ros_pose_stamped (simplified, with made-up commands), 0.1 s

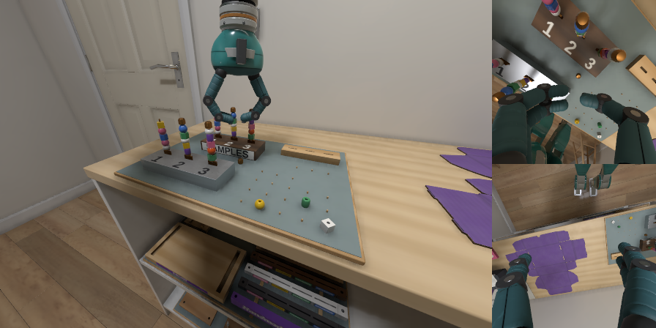R 371 -172 388, 0 0 -100, 0 100 0, 126, tips 0 -75 146, 12 74 147, -12 74 147. L 445 253 105, -4 2 -100, 70 -71 -5, 15, tips 0 17 129, 12 -15 131, -12 -15 130. Base. Head 34 29. Camera 178 50 193, 73 49 -48, 56 -83 0
right_pose: {position: {x: 0.3707, y: -0.1722, z: 0.3875}, orientation: {x: -0.001, y: -1.000, z: 0.000, w: 0.002}}
right_gripper: {position: 0.1261}
right_thumb: {thumb_x: 0.0000, thumb_y: -0.0749, thumb_z: 0.1456}
right_index: {index_x: 0.0115, index_y: 0.0737, index_z: 0.1467}
right_middle: {middle_x: -0.0115, middle_y: 0.0737, middle_z: 0.1467}
left_pose: {position: {x: 0.4449, y: 0.2533, z: 0.1047}, orientation: {x: -0.924, y: -0.381, z: 0.015, w: 0.020}}
left_gripper: {position: 0.0146}
left_thumb: {thumb_x: 0.0000, thumb_y: 0.0166, thumb_z: 0.1293}
left_index: {index_x: 0.0115, index_y: -0.0153, index_z: 0.1308}
left_middle: {middle_x: -0.0115, middle_y: -0.0150, middle_z: 0.1303}
base: {forward: 0.0000, left: 0.0000, turn_left: 0.000}
head: {pan: 0.593, tilt: 0.504}

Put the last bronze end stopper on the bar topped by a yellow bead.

right_pose: {position: {x: 0.3706, y: -0.1717, z: 0.3875}, orientation: {x: -0.001, y: -1.000, z: 0.000, w: 0.002}}
right_index: {index_x: 0.0115, index_y: 0.0736, index_z: 0.1468}
right_middle: {middle_x: -0.0115, middle_y: 0.0736, middle_z: 0.1468}
left_pose: {position: {x: 0.4490, y: 0.2467, z: 0.0655}, orientation: {x: -0.949, y: -0.315, z: 0.009, w: 0.018}}
left_gripper: {position: 0.0150}
left_thumb: {thumb_x: 0.0000, thumb_y: 0.0172, thumb_z: 0.1294}
left_index: {index_x: 0.0115, index_y: -0.0154, index_z: 0.1307}
left_middle: {middle_x: -0.0115, middle_y: -0.0145, middle_z: 0.1301}
